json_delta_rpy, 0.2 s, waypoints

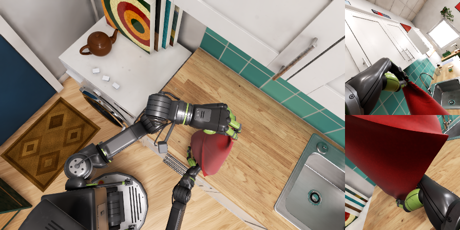R 511 262 1016, -5 95 -30, 100 6 0, 22, tips 15 28 124, 23 64 125, 6 65 125, -10 40 66, -21 39 59. L 528 230 1485, 76 -27 -59, -55 20 -81, 0, tips 14 -38 125, 24 -50 125, 6 -50 126, -10 -43 56, -22 -42 51. Camera 279 129 2083, 14 28 -95, 98 -14 10

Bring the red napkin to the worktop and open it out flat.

{"right": {"grip": 0.16, "thumb": {"thumb_x": 0.0, "thumb_y": 2.3, "thumb_z": 0.0}, "index": {"index_x": 0.0, "index_y": -4.0, "index_z": 0.0}, "middle": {"middle_x": 0.0, "middle_y": -4.0, "middle_z": 0.0}, "ring": {"ring_x": 0.1, "ring_y": 0.5, "ring_z": -0.2}, "little": {"little_x": 0.3, "little_y": 0.0, "little_z": -0.4}}, "left": {"position": {"x": 0.0, "y": 0.1, "z": 0.1}, "thumb": {"thumb_x": 3.9, "thumb_y": -21.4, "thumb_z": -8.3}, "index": {"index_x": -3.3, "index_y": 10.7, "index_z": -4.7}, "middle": {"middle_x": -0.8, "middle_y": 10.2, "middle_z": -5.5}, "ring": {"ring_x": -0.4, "ring_y": 0.4, "ring_z": -0.1}, "little": {"little_x": 0.6, "little_y": 0.7, "little_z": 0.3}}}
